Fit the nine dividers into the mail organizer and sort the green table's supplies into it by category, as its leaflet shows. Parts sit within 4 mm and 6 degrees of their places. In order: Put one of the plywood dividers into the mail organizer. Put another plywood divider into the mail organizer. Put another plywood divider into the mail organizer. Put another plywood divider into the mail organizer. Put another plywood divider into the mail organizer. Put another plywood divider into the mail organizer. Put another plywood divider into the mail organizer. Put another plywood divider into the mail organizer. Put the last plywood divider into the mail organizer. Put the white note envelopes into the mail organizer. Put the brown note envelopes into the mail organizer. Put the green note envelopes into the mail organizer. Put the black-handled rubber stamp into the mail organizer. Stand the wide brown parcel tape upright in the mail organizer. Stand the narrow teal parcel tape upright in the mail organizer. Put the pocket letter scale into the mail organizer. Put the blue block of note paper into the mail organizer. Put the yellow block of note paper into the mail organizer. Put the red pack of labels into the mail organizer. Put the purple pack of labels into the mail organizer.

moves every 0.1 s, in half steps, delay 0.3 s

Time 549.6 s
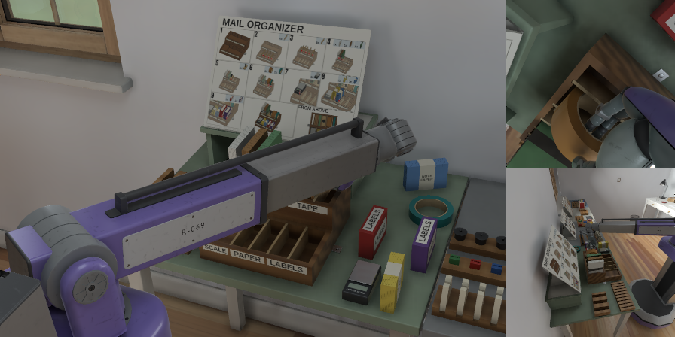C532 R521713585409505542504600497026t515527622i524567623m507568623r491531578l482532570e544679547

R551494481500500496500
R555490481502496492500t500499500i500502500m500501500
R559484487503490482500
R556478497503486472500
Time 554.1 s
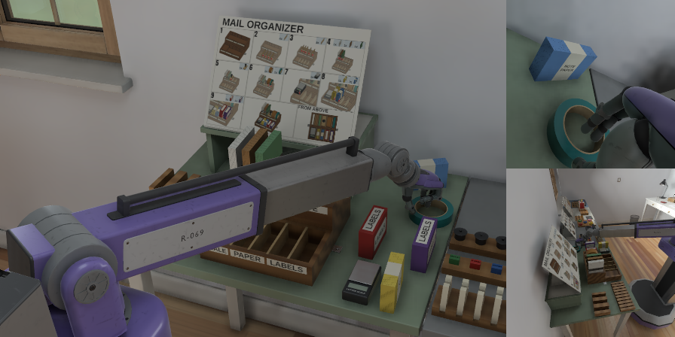C532 R584744583506600503581493558028t515526622i524569623m507569623r491531579l482532570e541691547

R498522498
R498520500t500503500m500499500
R500512500t500506500i500497500m500496500
R500504498
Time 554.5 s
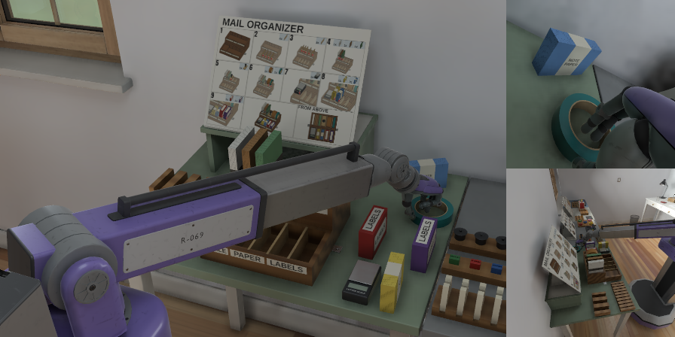C532 R584749583506600503581493558028t515526622i524569623m507569623r491531579l482532570e541696547

R498500498t500505500i500497500m500496500
Rt500505500i500497500m500496500
Rt500505500i500497500m500496500
Rt500499500i500496500m500495500
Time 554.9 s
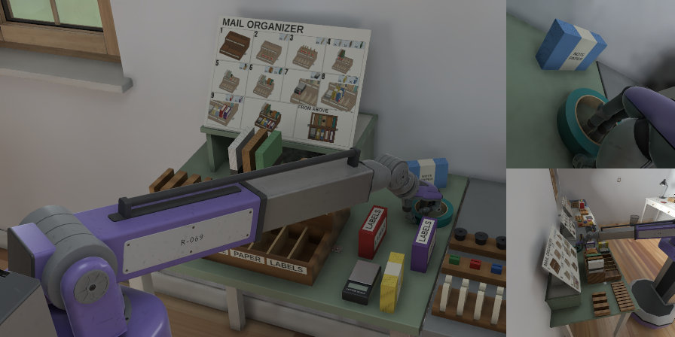C532 R584752583506600503581493558020t515531622i524567623m507565623r491531579l482532570e541698547

Ri500496500m499500500
Rt500499499i500496499
Rt500502499i500501500m500499499
Rt501512496i499497499m500494498r500499498l501500499
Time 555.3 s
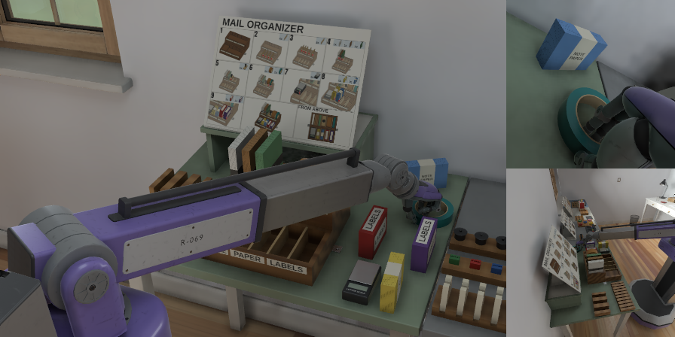C532 R584752583506600504581493558015t515532623i524563623m507562623r491531579l482532570e541698547

Rt502518494i498493499m500490497r501499496l502499496
Rt502518493i498491498
R500494498502500500500m499490496r500499496l502499496
R498476498t502518493r500499496l501499496
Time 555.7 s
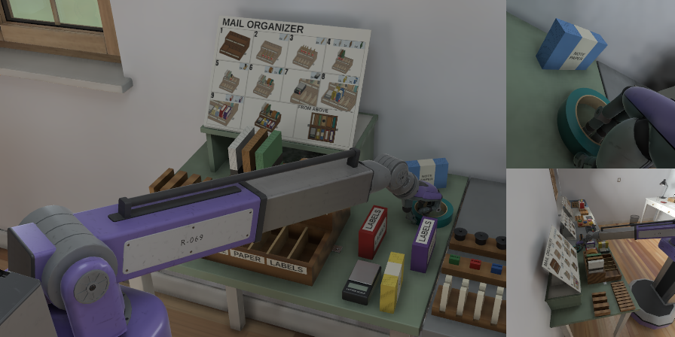C532 R583752583506600503581493558013t515534622i524562623m507561623r491531578l482532569e541698547

R496454496500502504500m499490495r500499496l501499496
R488434491499508514500i499491498m499489495r500499496l501500496
R483426487499512524500r500499496l501500497
R481430485496516532500t502521491i499489497m499488495r500499496l500500497
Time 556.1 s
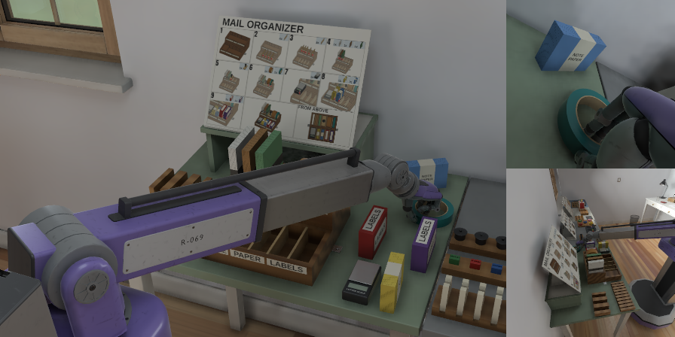C532 R583749583505600504581493558012t515534622i523562623m506561623r492530573l483530564e541694547

R481440485496518534500t503523490i499489497m499487494r500499496
R481446487496518536500r500499496l500500498
R479448487498516536500r500500496l500501499
R479450487498516536500l500501499
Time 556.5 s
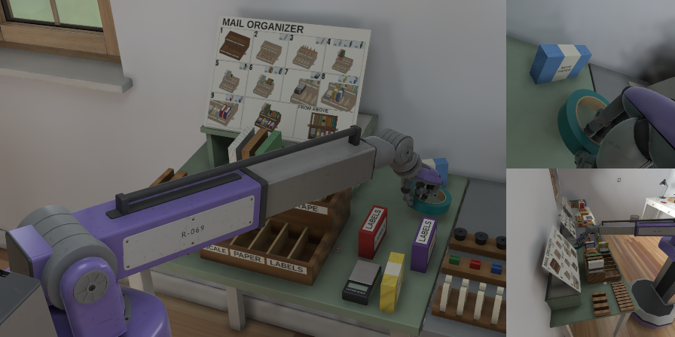C532 R579735581487599503586510549011t515534622i523561623m506560623r492528569l484530559e544678547

R477452487496518536500
R475450489496518536500
R473452489496516536500t502522490r500501497
R471454488496516536500
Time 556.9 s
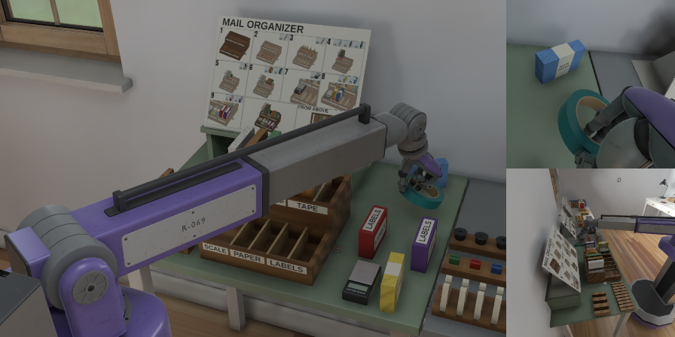C532 R574725578463593504586533538011t515534622i524561623m505560623r492528565l483531557e550667547

R471456488496518536500
R468458490498518536500
R466458490498516536500
R464460492496516538500
